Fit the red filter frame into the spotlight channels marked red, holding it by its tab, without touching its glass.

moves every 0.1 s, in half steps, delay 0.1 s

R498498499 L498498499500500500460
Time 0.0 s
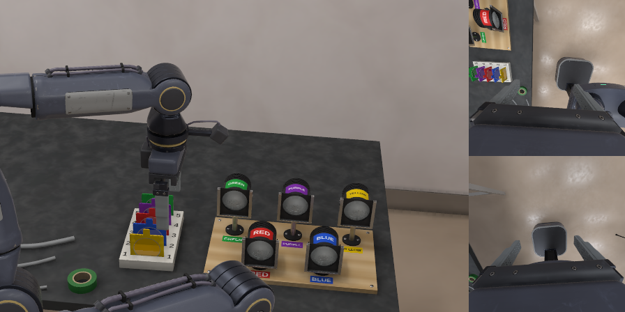C531 R507716427500600500490500400110e446643380 L478700533500600500490500400110e403637511

L496504507500500500460
L493512520500500500460
L487524542500500500460
L481536566500498500460
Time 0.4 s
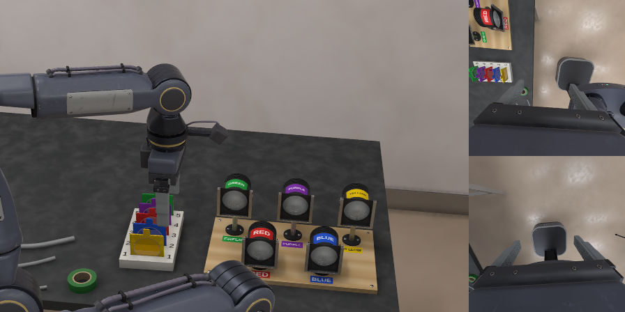C531 R507716427500600500490500400110e446643380 L477703538500600500490500400079e404637511

L477546584500498500460
L476550590502498500460
L475554594
L475552594
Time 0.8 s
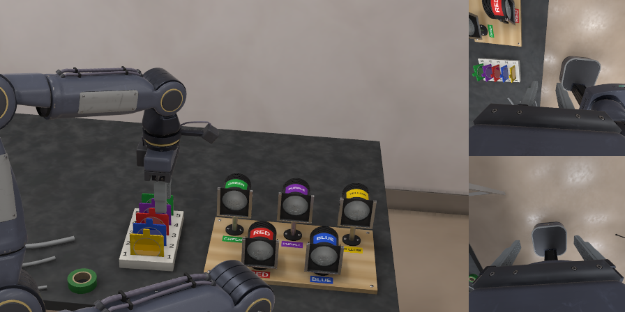C531 R507716427500600500490500400110e446643380 L473712554500600500492500400030e408637511

L473552595
L474554597502498500500
L475554594
L475556594502498500500
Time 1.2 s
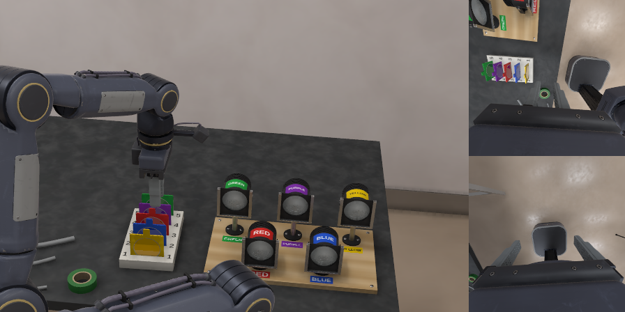C531 R507716427500600500490500400110e446643380 L468724575499600500493500400026e421638516

L477558592
L478560588501498498500
L480560579
L482556570
